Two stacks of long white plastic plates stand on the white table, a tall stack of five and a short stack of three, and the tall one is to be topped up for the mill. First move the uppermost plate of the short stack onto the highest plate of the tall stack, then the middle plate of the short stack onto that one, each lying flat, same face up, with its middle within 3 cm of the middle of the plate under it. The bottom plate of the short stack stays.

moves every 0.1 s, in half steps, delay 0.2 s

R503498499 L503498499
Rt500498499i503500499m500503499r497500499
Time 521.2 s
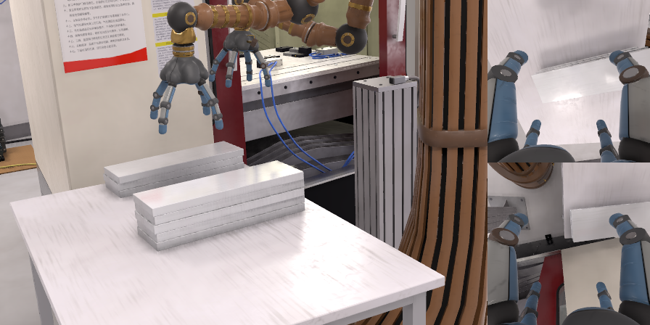C517 R489609866489599494407491535195t500390679i609500679m500609679r391500679e588574831 L452607717494600504549500587195t500610679i610500679m500390679r390500679e542540774

Rt500490494i510500495m500510495r490500495
Rt500480488i520500489m500520489r480500489
Rt500477483i524500485m500524485r476500485
Rt500483486i520500487m500520487r480500487
Rt500491491
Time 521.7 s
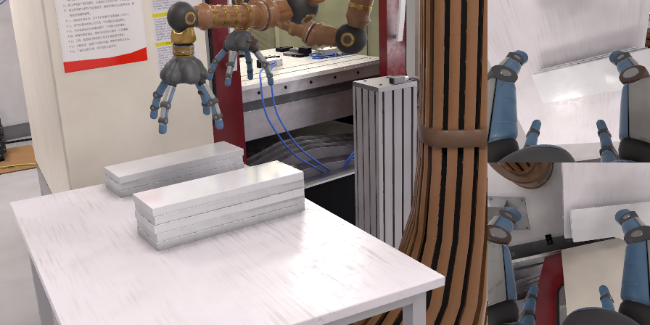C517 R489609867489599494407491535195t500372668i626500670m500626670r374500670e588574831 L452607717494600504549500587195t500610679i610500679m500390679r390500679e542540774

hold
hold
R500496496 L502498495
R490490489500500504500 L501494478499498502500
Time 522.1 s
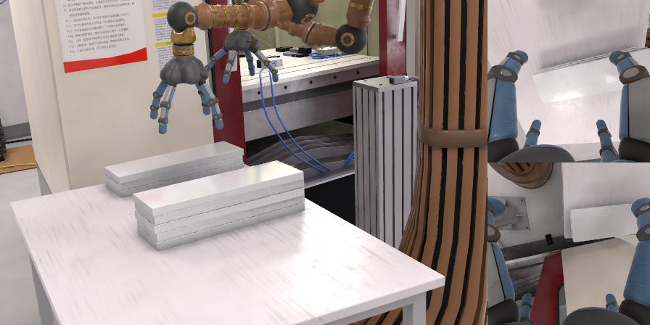C517 R489609867489599494407491535195t500363659i638500662m500638662r362500662e588574831 L452607717494600504549500587195t500610679i610500679m500390679r390500679e542540774

R476484481503498508500 L499490458500494504500
R469480476504498511500 L497482433499490506500
R466476472503498512500 L496476413497488507500
R466476472501498512500 L496474400496486509500
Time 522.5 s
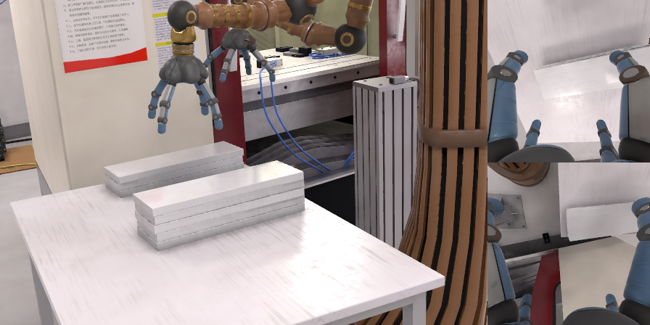C517 R484606864484599496407486534195t500363659i638500662m500638662r362500662e587574831 L451605708491600503546502589195t500610679i610500679m500390679r390500679e539540771

R466478474502498510500 L494472395496486509500e455494463
R467478475504498511500 L494470395496486509500e452490459
R466476474503498512500 L493470396495484511500e456492457
R466476474503498512500 L494472395495484511500e457492453
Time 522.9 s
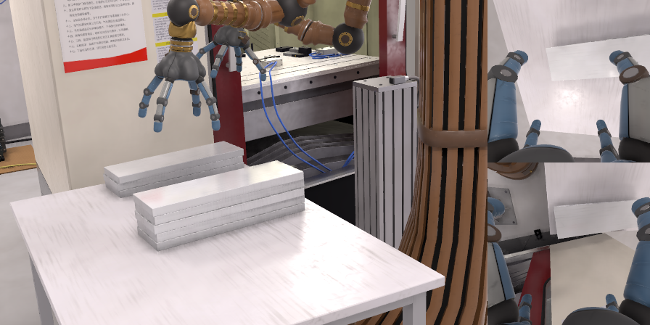C517 R476602858476597498408478532195t500363659i638500662m500638662r362500662e585573829 L449599686485599499536506593195t500610679i610500679m500390679r390500679e530539763

R467476475503498512500 L496474395496486509500e456492450
R467476475501498512500 L496474395496486509500e458490447
R467478477501498512500 L494474395495484511500e459488445
R467478477503498512500 L494474395495484511500e459486445
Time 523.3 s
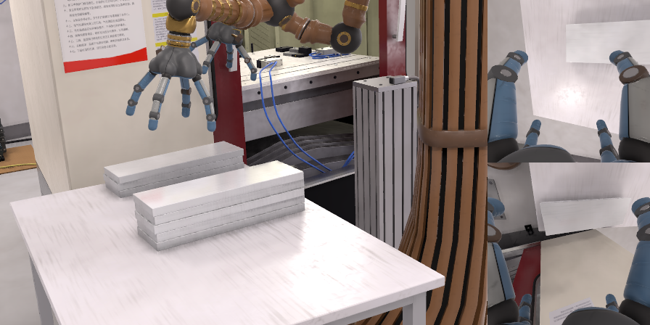C517 R467596853468595499410470530195t500363659i638500662m500638662r362500662e582572828 L447593662478597495524511596195t500610679i610500679m500390679r390500679e520537751

R467478477503498512500 L494474395495486511500e460486441
R467476477503498512500 L494476395495486511500e463486440
R467476477503498512500 L496476395493484510500e466484439
R468478477501498512500 L495476397493484510500e468482438
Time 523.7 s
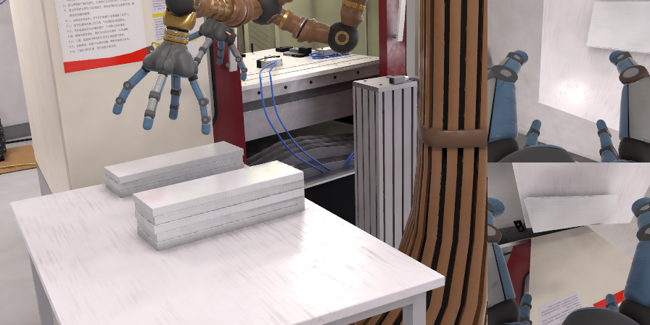C517 R459592847460592501412461528195t500363659i638500662m500638662r362500662e580571827 L444588638472595489512515598195t500610679i610500679m500390679r390500679e511534738

R468478477501498512500 L495476397495484511500e470480434
R467478477503496512500 L493478396495486511500e471480431
R467478477503496514500 L493478396495486511500e473478432
R466476478503498514500 L493478396495484511500e478478431
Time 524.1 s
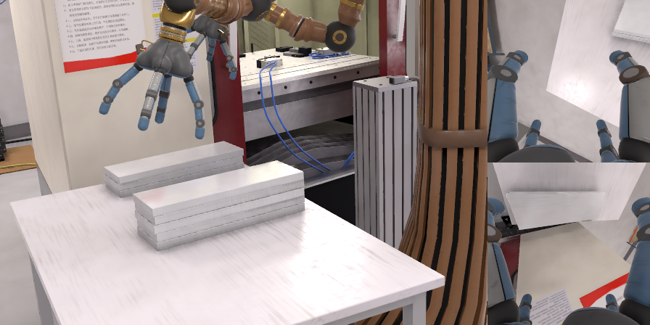C517 R449586841451587502416452525195t500363659i638500662m500638662r362500662e577570825 L442583611467593482498518598195t500610679i610500679m500390679r390500679e504529723

R469478480501500512500 L493476396493484512500e480478430
R473480482502498510500 L495478397493486510500e486476428
R478484486502498510500 L494480399495486511500e487474425
R490490493 L492480398494484513500e490474424
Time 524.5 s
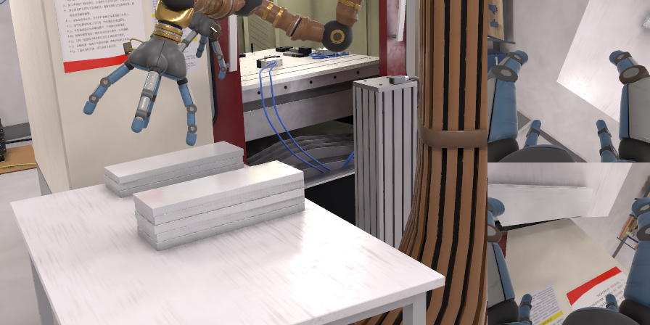C517 R443582837445584503419446523195t500363659i638500662m500638662r362500662e575569824 L440580590463590476487520597195t500610679i610500679m500390679r390500679e499523706

R500496500 L493480396493484512500e494474423
L495480397493484510500
L493482401495486511500
L493484407495488511500
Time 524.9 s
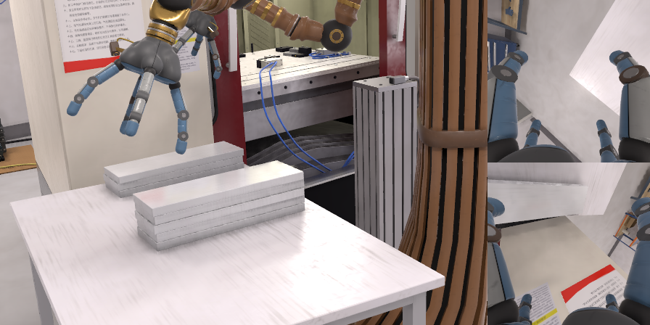C517 R441581836443582503420444523195t500363659i638500662m500638662r362500662e574569823 L437576566460586469474522594195t500610679i610500679m500390679r390500679e497517688

L495486417494488508500
L496488439495490507500
L498492464497494507500
L499494488
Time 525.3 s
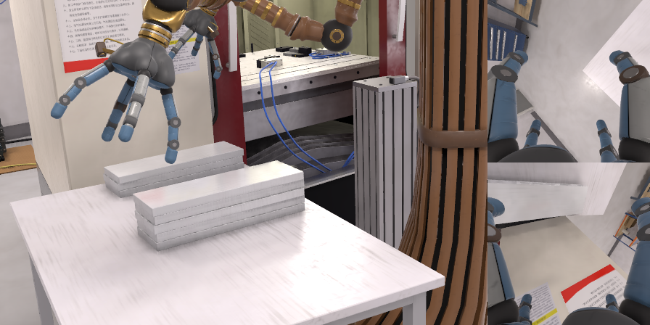C517 R441581836443582503420444523195t500363659i638500662m500638662r362500662e575569823 L436574547459583463464522591195t500610679i610500679m500390679r390500679e499512672

L499494502
hold
hold
hold
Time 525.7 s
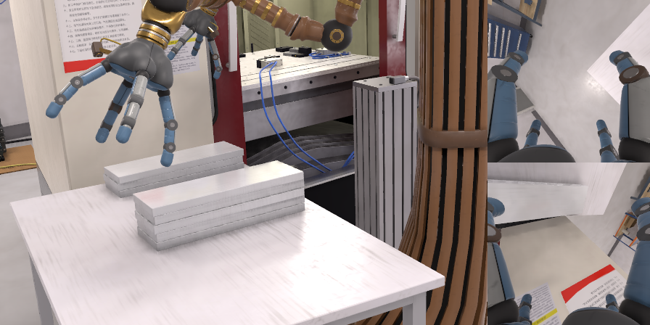C517 R441581836443582503420444523195t500363659i638500662m500638662r362500662e575569823 L435573545457582462463522590195t500610679i610500679m500390679r390500679e500512671

R503498499
R504498500 L505496502
L507496503
R505496502
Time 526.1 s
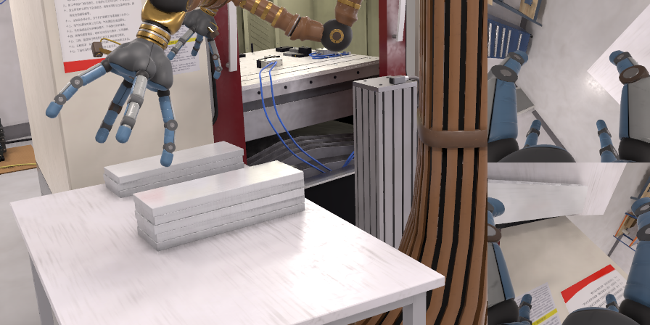C517 R441581836443582503420444523195t500363659i638500662m500638662r362500662e575569823 L435573545457582462463522590195t500610679i610500679m500390679r390500679e500512671

hold
hold
R502500501
R502502501
R504506502e492506499 L504504502e497500497
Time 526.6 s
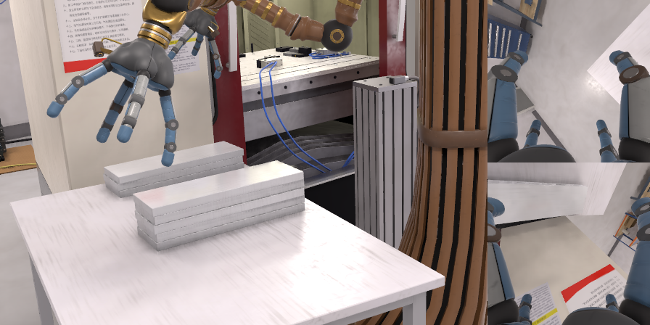C517 R441581836443582503420444523195t500363659i638500662m500638662r362500662e575569823 L436573545457582462463522590195t500610679i610500679m500390679r390500679e500512671

R503516503e492516499 L503514503e497512497
R503526503e492526499 L503524503e500526496
R502534501e494534499 L503532503e502534496
R502544501e496538500 L504542502e502540495
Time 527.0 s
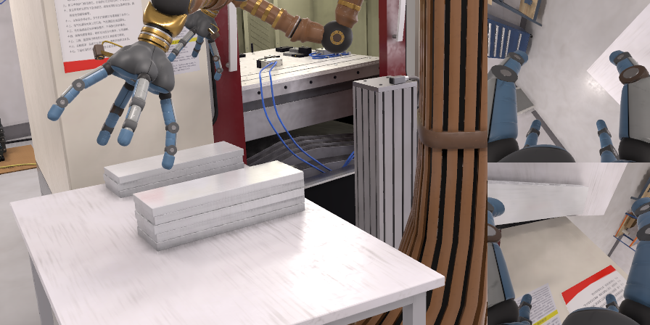C517 R441584836443582503420444523195t500363659i638500662m500638662r362500662e575573823 L436576545457582462463522590195t500610679i610500679m500390679r390500679e499515671

R504550502e498540499 L504550502e505544493
R504544502e496540498 L504544502e502544495
R504542502e494540499 L503538503e502542496
R503540503e494538499 L503536503e502540496
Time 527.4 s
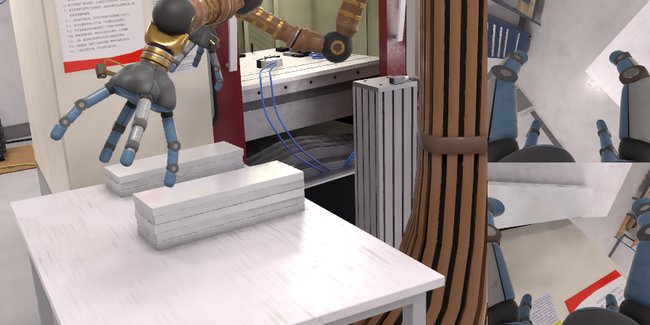C517 R441594836443582503420444523195t500363659i638500662m500638662r362500662e575582823 L436586545457582462463522590195t500610679i610500679m500390679r390500679e500524671

R503540503e494538499 L504538502e502540495
R504540502e494538499 L504538502e502540495
R504538502e494538499 L504536502e502540496
R502538501e494538499 L503536503e502540496
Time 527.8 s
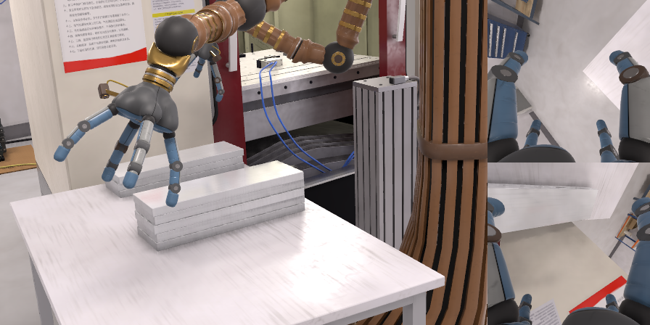C517 R441603836443582503420444523195t500363659i638500662m500638662r362500662e575591824 L436595545457582462463522590195t500610679i610500679m500390679r390500679e500534671

R502538501e492538499 L503536503e500538496
R504540502e495538498 L504538502e500540496
R504540502e495538498 L504538502e502540495
R504538502e494538499 L504536502e502540495
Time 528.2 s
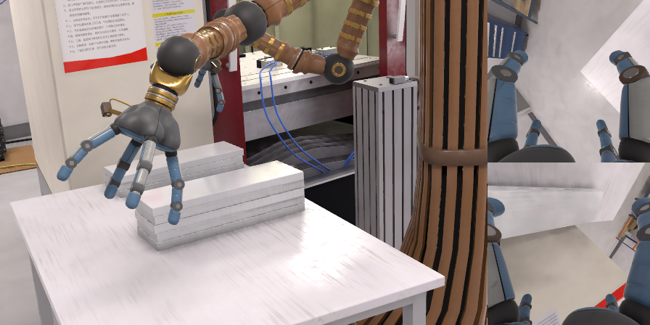C517 R441614836443582503420444523195t500363659i638500662m500638662r362500662e575601823 L436606545457582462463522590195t500610679i610500679m500390679r390500679e499543671

R503536503e494538499 L504534502e502540496
R503538503e494538499 L503536503e502538496
R502538501e494536499 L503536503e500538496
R502538501e494538499 L502536501e502538495
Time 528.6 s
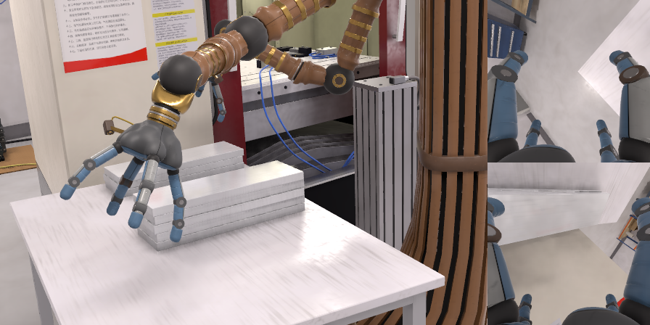C517 R441621836443582503420444523195t500363659i638500662m500638662r362500662e575609823 L436613545457582462463522590195t500610679i610500679m500390679r390500679e500552671

R502538501e494538499 L504536502e502540495
R504538502e494538499 L504536502e502540496
R504538502e494538499 L503536503e502540496
R504536502e494538499 L503534503e500538496
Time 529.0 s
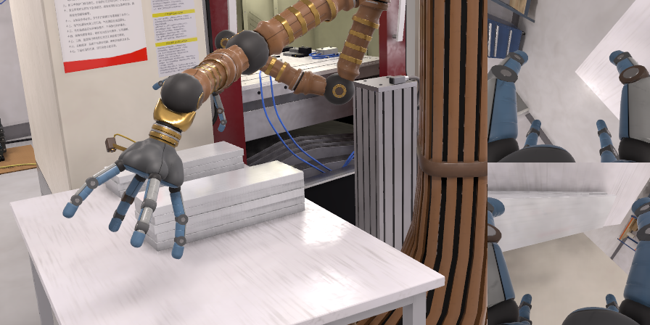C517 R441630836443582503420444523195t500363659i638500662m500638662r362500662e575618823 L436622545457582462463522590195t500610679i610500679m500390679r390500679e500561671

R501530503e490536498 L504528502e499534497
R501520503e488528497 L502516501e500526496
Re492512499 L502506501
R504500502
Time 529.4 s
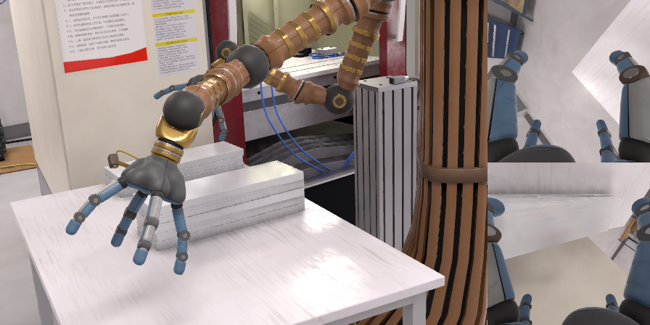C517 R441638836443582503420444523195t500363659i638500662m500638662r362500662e574626823 L436630545457582462463522590195t500610679i610500679m500390679r390500679e499568671

hold
hold
hold
hold
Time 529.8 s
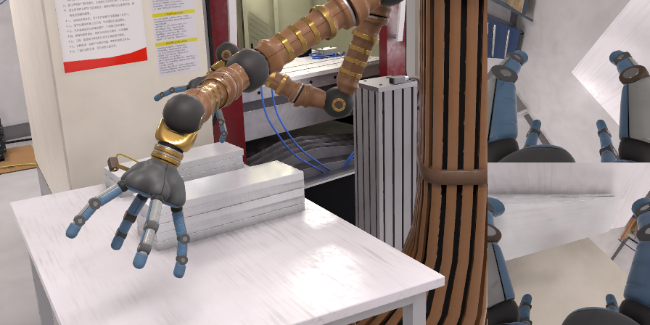C517 R441638836443582503420444523195t500363659i638500662m500638662r362500662e575627823 L436630545457582462463522590195t500610679i610500679m500390679r390500679e499568671

R498502499500500496500 L503498503
R493504497499500488500
R485506494498500480500
R482510492499500473500
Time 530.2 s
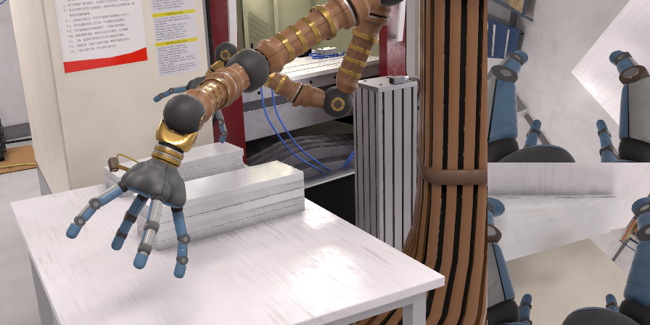C517 R440639835447584503418447523195t500363659i638500662m500638662r362500662e571625823 L436630546457582462463522590195t500610679i610500679m500390679r390500679e499569671

R476514490498502469500
R473518488499502467500
R471520485497500466500
R471524485497500466500
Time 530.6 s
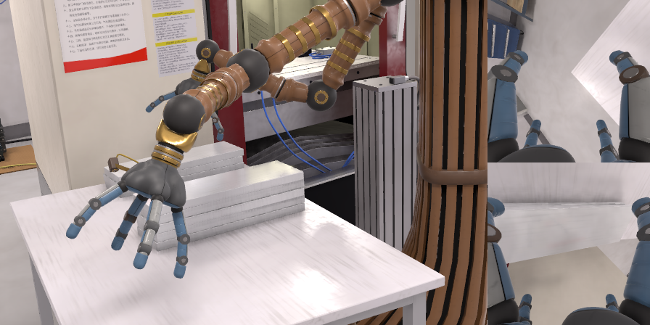C517 R435643833467594502409467524195t500363659i638500662m500638662r362500662e555616822 L436630546457582462463522590195t500610679i610500679m500390679r390500679e499569671

R471532487498502469500 L504496502
R471540487498502471500
R475550487498500475500
R481558489498500484500
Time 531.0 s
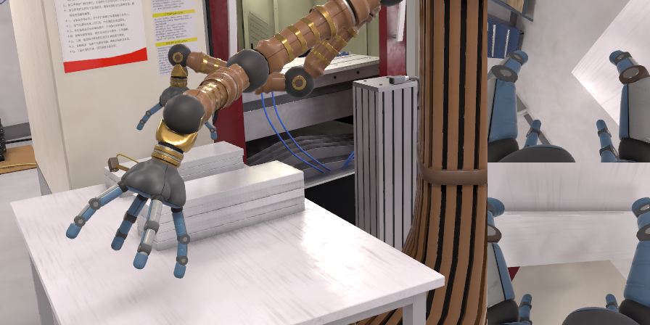C517 R429651829492600500404492526195t500363659i638500662m500638662r362500662e537602821 L436630545457582462463522590195t500610679i610500679m500390679r390500679e499569671

R492550494499500493500
R499534497500500500500
R502518501
R504506502
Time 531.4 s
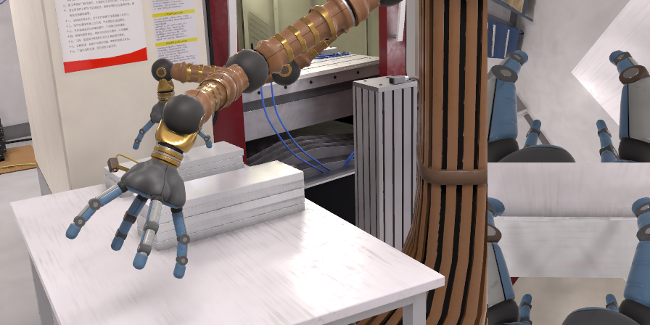C517 R426662827501600500403501525195t500363659i638500662m500638662r362500662e531594822 L435630545457582462463522590195t500610679i610500679m500390679r390500679e499569671

hold
hold
hold
hold
R503500503
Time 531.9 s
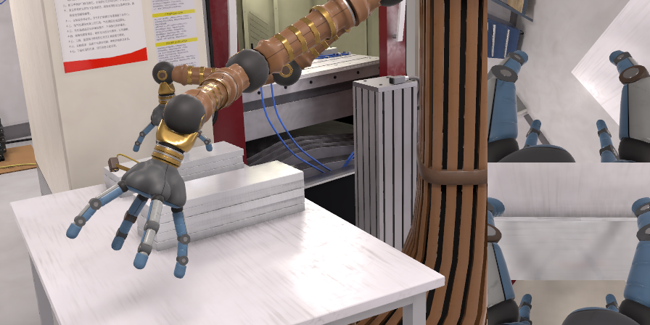C517 R426663827500600500403500525195t500363659i638500662m500638662r362500662e531595822 L436630545457582462463522590195t500610679i610500679m500390679r390500679e499569671

hold
hold
hold
R503514503t500505505i495500502m500495502r505500502
R502530505t500506505i494500502m500494502r506500502
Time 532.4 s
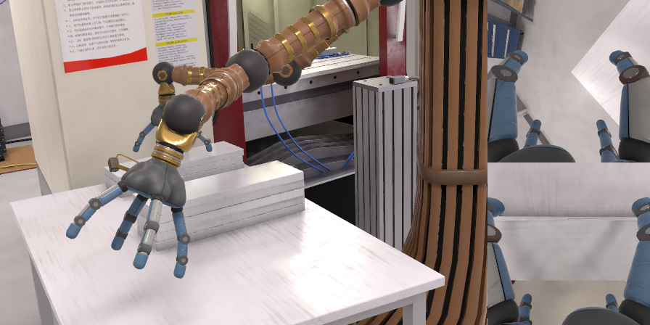C517 R426663828500600500403500525195t500363659i638500662m500638662r362500662e531595822 L436630545457582462463522590195t500610679i610500679m500390679r390500679e499569671

R503534503500498500500t500505505i495500502m500495502r505500502
R502528501t500504503i495500503m500494503r505500503
R504522502i495500503m500495503r505500503
R504514502t500505503i495500503m500495503r505500503
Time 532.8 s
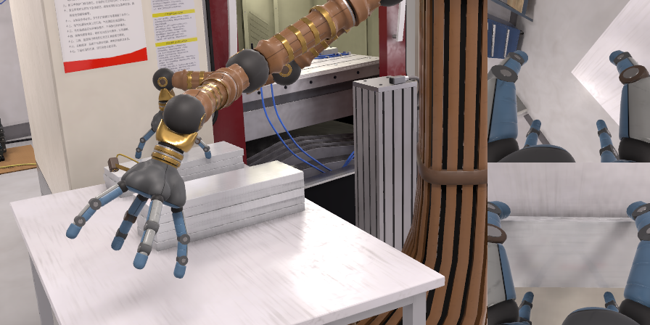C517 R426670828500600500403500525195t500369664i631500665m500631665r369500665e530594822 L436630546457582462463522590195t500610679i610500679m500390679r390500679e499569671

Rt500504504i496500503m500495504r504500503
R504500502i494500504m500495504r506500504
Rt500503503i495500504m500495504r505500504
Rt500505503i494500504m500494504r506500504
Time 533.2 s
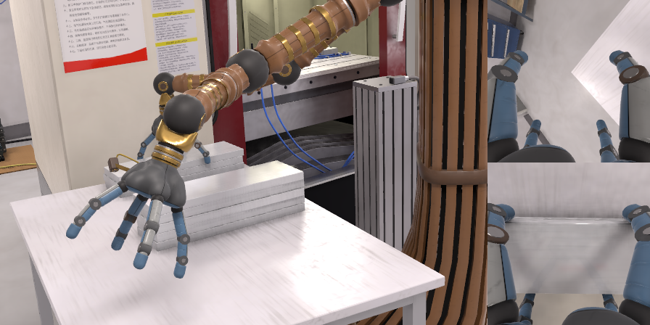C517 R426672828500600500403500525195t500374669i625500669m500624670r376500669e531595823 L436630545457582462463522590195t500610679i610500679m500390679r390500679e499569671

Rt500501500i500500499m500494504r505500503
Ri501500499m500495503r505500503
Rm500495503r504500503
Rm500501500r504500503
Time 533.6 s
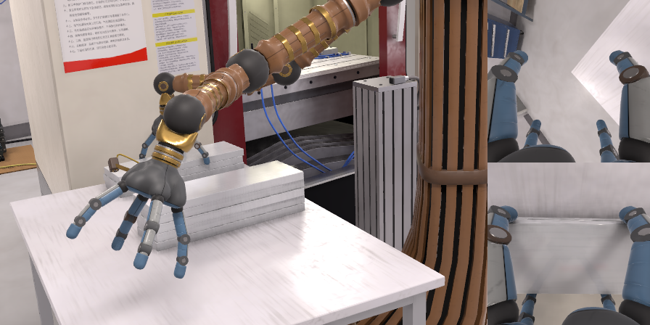C517 R426672828500600500403500525195t500375669i624500670m500619673r381500673e531595823 L436630545457582462463522590195t500610679i610500679m500390679r390500679e499569671

Rm500501499r504500503
Rr505500503
Rt500505502i494501503m500492503r506500502
Rt500513506i481501508m500479508r519500506
Rt500521508i468500511m500466510r532499508
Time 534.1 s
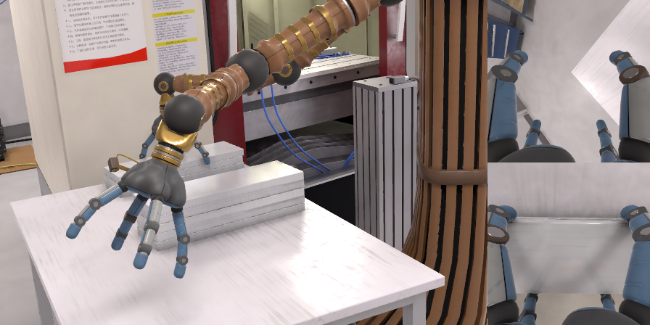C517 R426672828500600500403500525195t500376669i625499669m500618673r384500676e531595823 L436630545457582462463522590195t500610679i610500679m500390679r390500679e499569671

Rt500523509i466500511m501465509r535498508
Ri470503509m504468508r532496507
Ri474506508m506470507r530494507
Rr530492507
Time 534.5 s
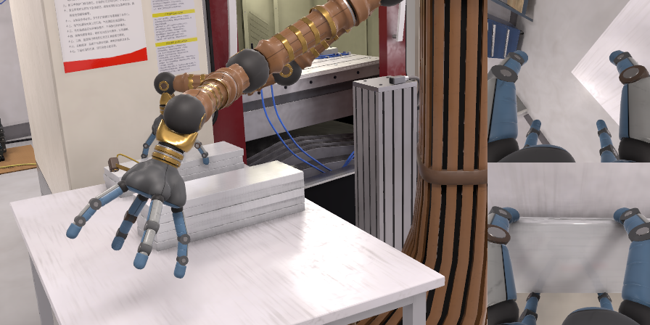C517 R426672828500600500403500525195t500379671i616496673m496611677r391504677e531595823 L436630545457582462463522590195t500610679i610500679m500390679r390500679e499569671

R502498501t500521507m507470507
R502494501i475507507r530490506
R502492501
R502488501i475508507m508470507r530488506
R502486501
R502484501i475509507m509470507r529486506
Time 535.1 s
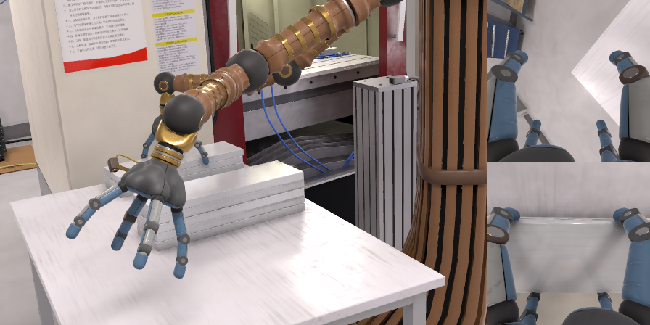C517 R426672828500600500403500525195t500379671i616496673m496611677r391504677e531595822 L435630546457582462463522590195t500610679i610500679m500390679r390500679e499569671

hold
R502480501t499521507i475510507m510471507r529485506
Rt499521507m511471507r529484506
R504478500t500520507i472504508m504468507r532496507
R504476500
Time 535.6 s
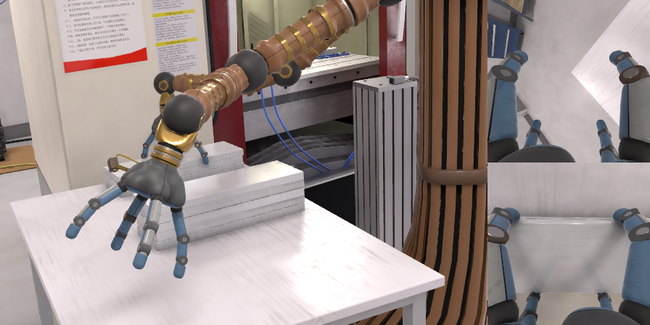C517 R426672828500600500403500525195t500380671i616496673m496611677r391504678e531596822 L435630546457582462463522590195t500610679i610500679m500390679r390500679e499569671

R502474501
R502476501
R504476502
R504476502
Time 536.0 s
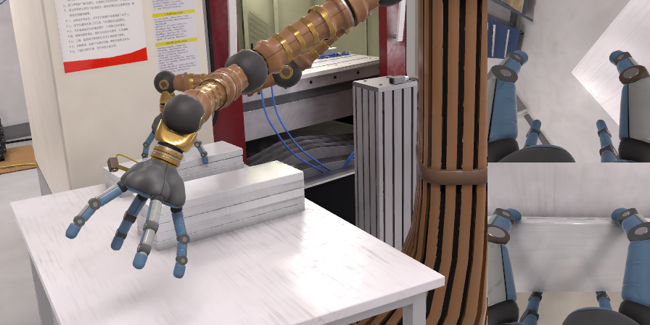C517 R426671828499600500403499525195t500381672i614494674m494608678r394508678e532596822 L435630545457582462463522590195t500610679i610500679m500390679r390500679e499569671

R502476501
R502474501
R504474502
R504470502
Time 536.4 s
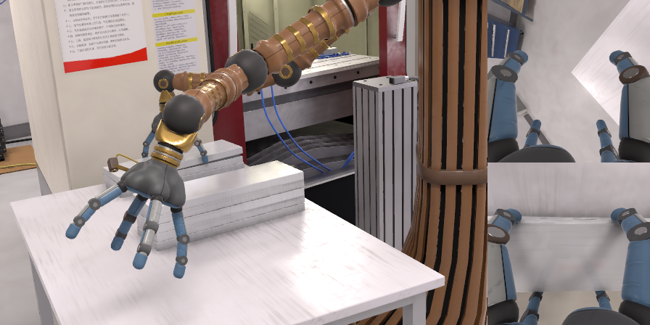C517 R426670828500600500403500525195t500382673i614494674m494607678r394509678e531596822 L435630546457582462463522590195t500610679i610500679m500390679r390500679e499569671

R504452500
R504448500
R504454500
R505464502
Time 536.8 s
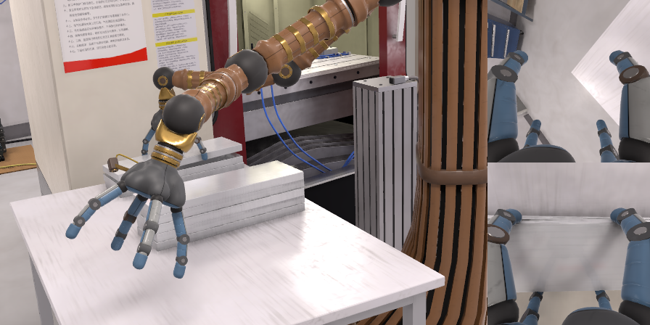C517 R426665828500600500403500525195t500382673i613493674m494607678r394509678e532596822 L435630546457582462463522590195t500610679i610500679m500390679r390500679e499569671

R502464501
R502468501
R504474502
hold
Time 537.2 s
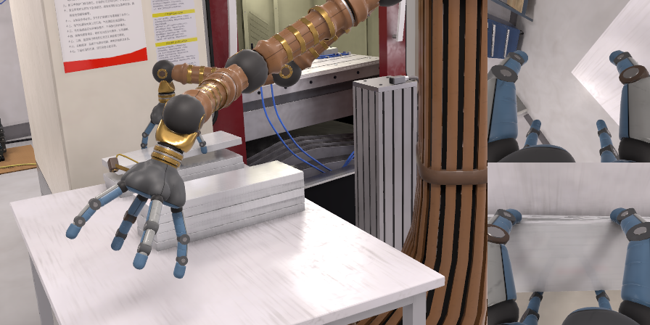C517 R425660828500600500403500525195t500382673i613493674m494607678r394509679e531595822 L435630546457582462463522590195t500610679i610500679m500390679r390500679e499569671

hold
hold
R504480500
R505478498
R509468489
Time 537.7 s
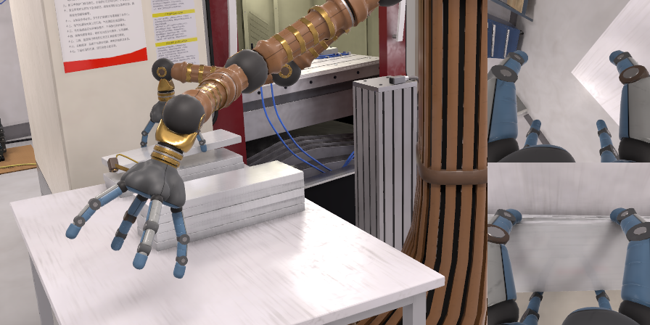C517 R426660828500600500403500525195t500382673i613493674m494607678r394509678e531595822 L435630546457582462463522590195t500610679i610500679m500390679r390500679e499569671

R516456474500502500500
R524446449
R531440429
R538442414499502497500
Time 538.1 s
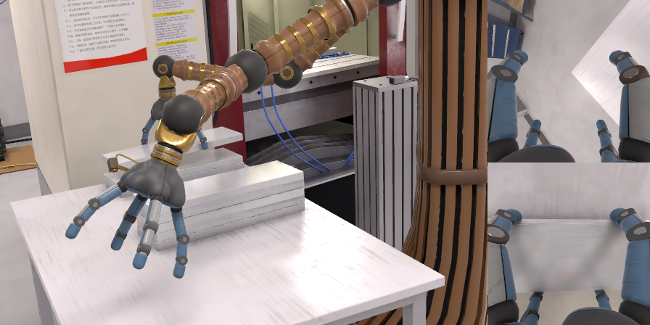C517 R429654820499600500403499526195t500382673i613493674m493607678r394510678e534598819 L435630546457582462463522590195t500610679i610500679m500390679r390500679e499569671

R541446407
R542454403
R542460403501500498500
R542464403
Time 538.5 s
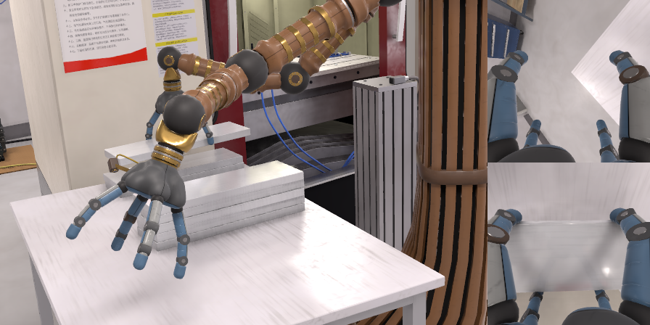C517 R436646802500600500404500527195t500382673i613493674m493606678r394510679e539601810 L436631545457582462463522590195t500610679i610500679m500390679r390500679e499569671

R545466402499502497500
R545470402
R543470401
R543472401
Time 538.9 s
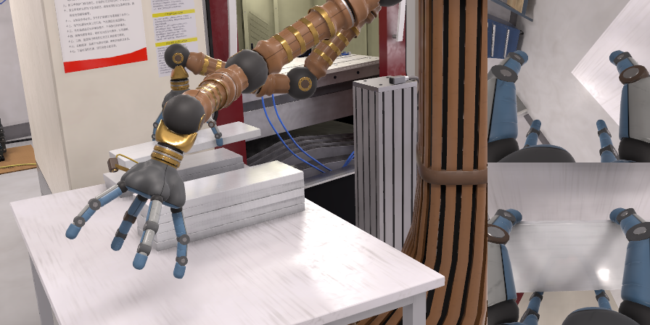C517 R445643780500600500404500528195t500382673i613493674m493606678r394510679e544604800 L435631545457582462463522590195t500610679i610500679m500390679r390500679e499569671

R543474401
R543476401
R543476401500500500500
R545480402
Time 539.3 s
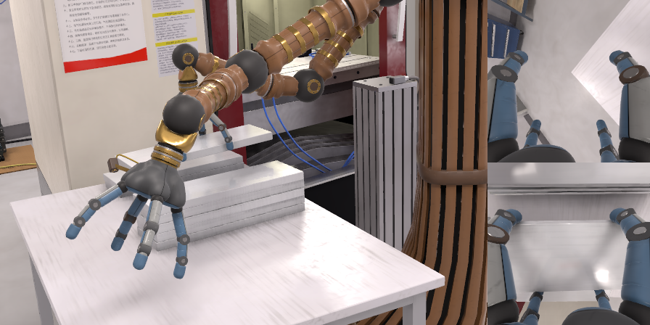C517 R454641757500600500404500528195t500382673i613493674m493606678r394510679e548604791 L435631545457582462463522590195t500610679i610500679m500390679r390500679e499569672

R544482404498500499500
R542486403
R542488403e512478448
R543498406
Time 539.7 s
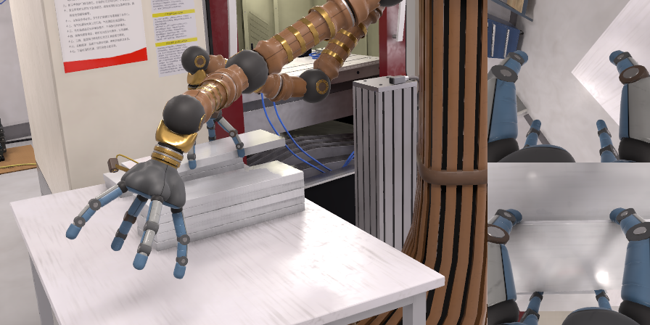C517 R462641735500600500404500529195t500382673i613493674m493606678r394510679e551602781 L436631545457582462463522590195t500610679i610500679m500390679r390500679e499569672

R538504414
R529514438
R519520467
R509518489
